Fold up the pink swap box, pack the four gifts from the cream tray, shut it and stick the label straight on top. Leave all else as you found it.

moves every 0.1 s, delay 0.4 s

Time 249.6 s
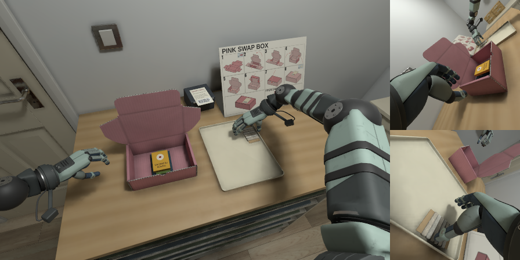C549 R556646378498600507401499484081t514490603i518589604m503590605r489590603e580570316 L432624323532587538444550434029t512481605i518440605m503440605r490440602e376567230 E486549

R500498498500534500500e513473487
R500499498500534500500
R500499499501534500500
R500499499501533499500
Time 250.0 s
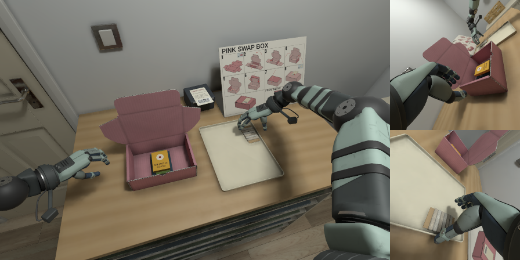C549 R559644379500600500401500513081t513489603i518589604m503590605r489590603e583565314 L432624323532587538444550434029t512481605i518440605m503440605r490440602e376567229 E486549

R500499499500533499500
R500499500500534500500e502493496
R500499500500534500500
R500499499501528500500
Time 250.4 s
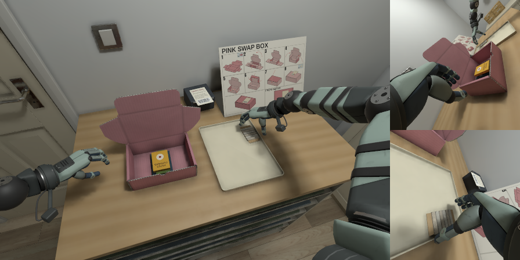C549 R559643379500600500421500561081t513489603i518589604m503590605r489590603e589554308 L432624323532587538444550434029t512481605i518440605m503440605r490440602e376567230 E486549

R500498499501515500500
hold
hold
hold
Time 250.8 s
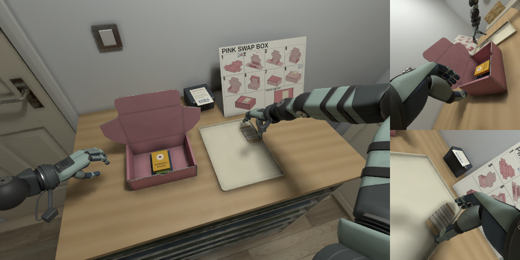C549 R560644379500600499462501592081t513489603i518589604m503590605r489590603e590550306 L432624323532587538444550434029t512481605i518440605m503440605r490440602e376567230 E486549

Rt500499500i500503499
Rt500492497i500510495m500506497r500503498
Rt498486492i500514492m500513493r500508495
Rt500482488i500517488m500517489r500516489
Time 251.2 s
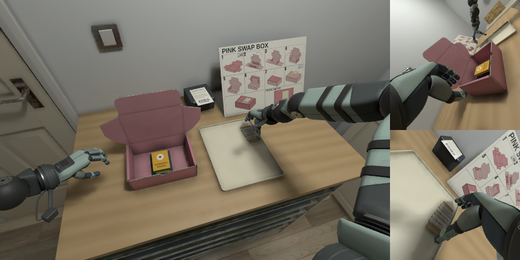C549 R560643379500600500474500597081t513489603i518589604m503590605r489590603e589549306 L432624323532587538444550434029t512481605i518440605m503440605r490440602e376567230 E486549

Rt499487489i500514489m500512491r500517488
Rt499493493i500510491m500510492
Ri500504495r500507494
Rt501499498m500503497
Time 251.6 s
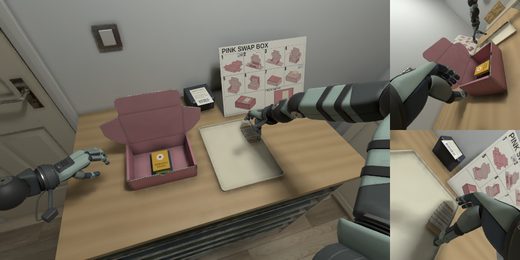C549 R559643379500600500474500597081t512482600i518595601m503595603r489593601e589549306 L432624323532587538444550434029t512481605i518440605m503440605r490440602e376567230 E486549

R500500499t502500500i500497502m500498501r500499501
R499505500500501500500t502503503i500494505m500493505r500494505
R498510502t501507506i500491507m500490507r500491508
R498513503t500510508i500493506m500495504r500495504
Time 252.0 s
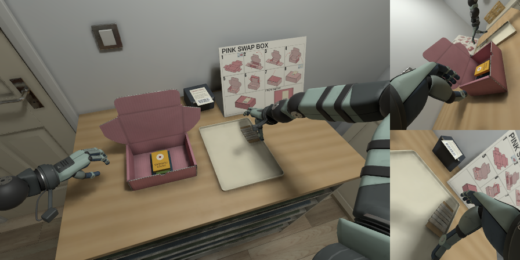C549 R559643379500600500474500597081t511470590i518610590m503610592r489610589e589549306 L432624323532587538444550434029t512481605i518440605m503440605r490440602e376567230 E486549

R498514502m500495503r500495504
R498513501t500504503i500499500m500501500r500496503
R499512499t500498498i500497501m500498501
R500511499t500495496i500498501m500498501
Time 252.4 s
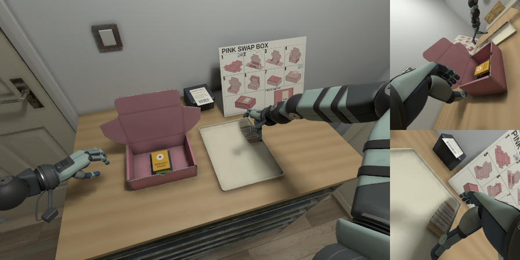C549 R559646380500600500475500597081t513472592i518604594m503604596r489606592e588550308 L432624323532587538444550434029t512481605i518440605m503440605r490440602e376567230 E486549

R500510499t500499499m500497502r500499500
R501506499t500503502i500502499m500501500
R501502499t500506503i500499500m500500499
Rt500499500i500499501m500499501
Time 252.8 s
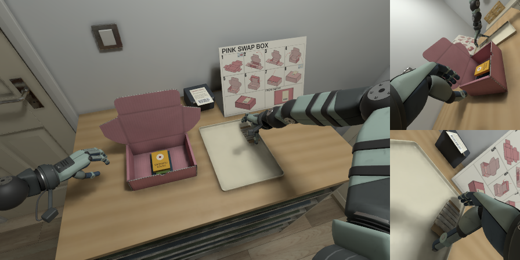C549 R558652380500600500475500597081t513479598i518600597m503602598r489600597e586554310 L432624323532587538444550434029t512481605i518440605m503440605r490440602e376567230 E486549

Rt500500501
Rt500501500i500501500m500500501r500497502
Rt500502501i500499501m500499501r500498501
Rt500504502i500495503m500495503r500495503
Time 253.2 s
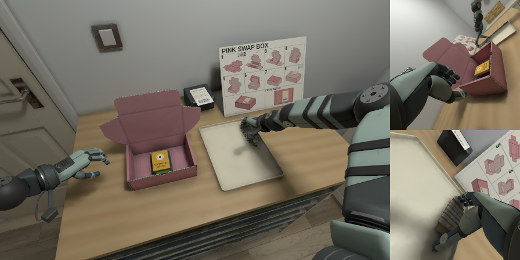C549 R558655380500600500475500597081t513479597i517599598m503600599r489599597e585556311 L432624323532587538444550434029t512481605i518440605m503440605r490440602e376567230 E486549

Rt500507504i500492505m500492505r500493504
Rt500510505i500490505m500490504r500490504
Ri500489504m500489503r500489502
Rt500507503i500488502m500488501r500489501
Rt500499500i500495501m500498501r500499500
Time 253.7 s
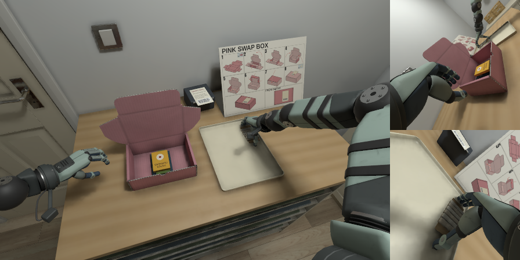C549 R558655380500600500475500597081t513481599i517597600m503598601r489597598e585556311 L432624323532587538444550434029t512481605i518440605m503440605r490440602e376567230 E486549

Rt500506501i500503499r500499500
Rt500510502i500503500m500501500
Rt500510503i500501501m500497500
Rt499512504i500493502m500493500r500498501
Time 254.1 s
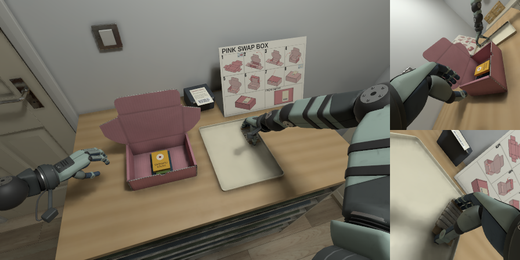C549 R558655381500600500475500597081t513488602i517586605m503586605r489585602e586556311 L432624323532587538444550434029t512481605i518440605m503440605r490440602e376567230 E486549

Rm500492500r500497501
Ri500495501
Rt500511503i500496501r500499500
hold
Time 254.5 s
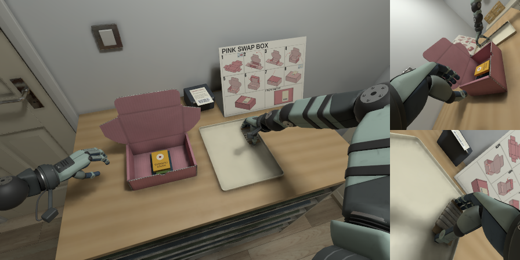C549 R558655381500600500475500597081t513490603i517588604m503588605r489585602e586556311 L432624323532587538444550434029t512481605i518440605m503440605r490440602e376567230 E486549

hold
R501493497
R501480497
R495467491t500505501
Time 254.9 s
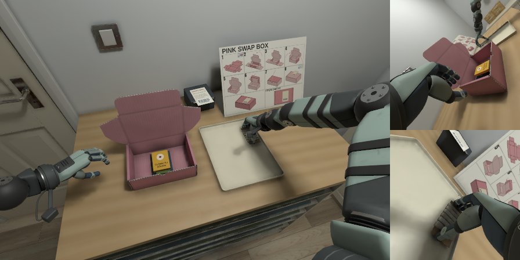C549 R558654381500600500475500597077t512493604i517583606m503583605r489582603e586556311 L432624323532587538444550434029t512481605i518440605m503440605r490440602e376567230 E486549

R487460481t500504500i500501499m500499500
R478463473t500493498i501509498
R471473469t500495498i501506498r500497500e498477489
R465482467t500498498i501504498e492482494
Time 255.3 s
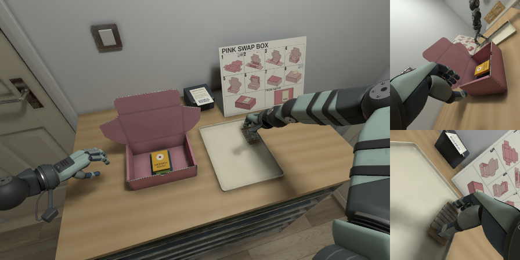C549 R558649380500600500475500597066t513500606i517578607m503580605r489582602e586553309 L432624323532587538444550434029t512481605i518440605m503440605r490440602e376566230 E486549

R467489470i500501499
R482495482t500502500i500502499
Rt500501500i500503498
R501500499i500504498
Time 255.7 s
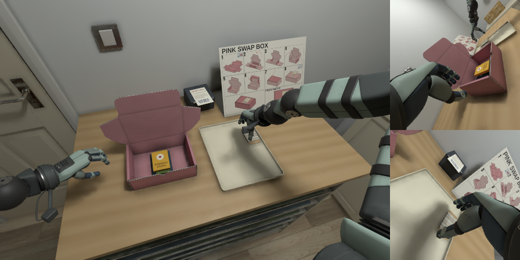C549 R548635369500600501475499597071t513497605i518582606m503579605r489581602e588541303 L432624323532587538444550434029t512481605i518440605m503440605r490440602e376567230 E486549

Rt500506501i500505499m500498500
Rt500501500i500507498m500499500
Rt500499500i500502498
Ri500500499m500501500
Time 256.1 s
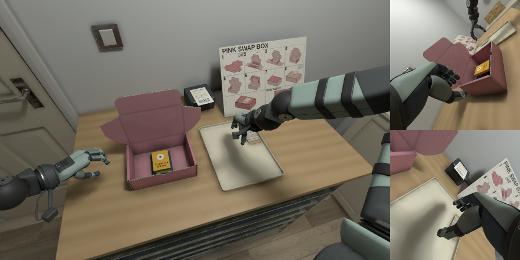C549 R541633362500600500475500597067t513500604i518579607m503579605r489580602e585537302 L432624323532587538444550434029t512481605i518440605m503440605r490440602e376566230 E486549

Rt500496500i500502499m500502500
Rt500493500i500507498m500506500r500503500
Rt500491499i500509497m500509500r500507500
Rt500492499m500509500r500509500
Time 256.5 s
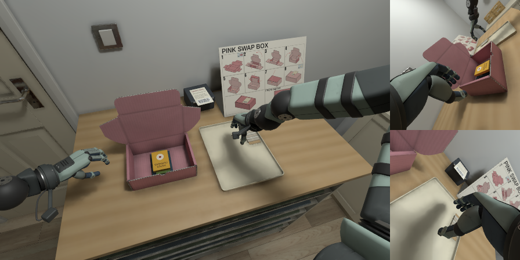C549 R541633362500600500475500597066t513502605i517583606m503578605r489580602e585537302 L432624323532587538444550434029t512481605i518440605m503440605r490440602e376567230 E486549

Rm500506500r500508500
hold
hold
hold
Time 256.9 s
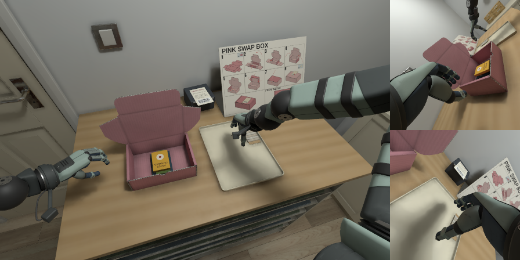C549 R541633362500600500475500597080t513493604i517585606m503585605r489584603e585537302 L432624323532587538444550434029t512481605i518440605m503440605r490440602e376566230 E486549

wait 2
R502501503501492499500t500506502i500501500m500499500r500498500
R504503507502484499500t500509501i500498500m500496500r500495500
R505505508503482499500m500495500
R506505507503482499500t500505500i500497500m500495500r500496500
R506504507503481499500i500497500m500495500r500496500
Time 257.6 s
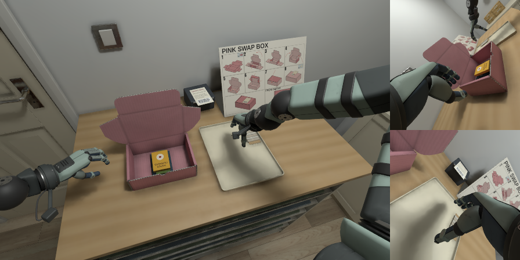C549 R541633362500600500475500597081t513490603i517585606m503589605r489591603e585537302 L432624323532587538444550434029t512481605i518440605m503440605r490440602e376566230 E486549

R505504507503481499500m500495500
R505505506503482498500t500508501i500497501m500498500r500496500
R506505505503482498500t499500500i500501500m500499500r500500499
R506505505502482499500t500499500i500500499m500499500r500498500
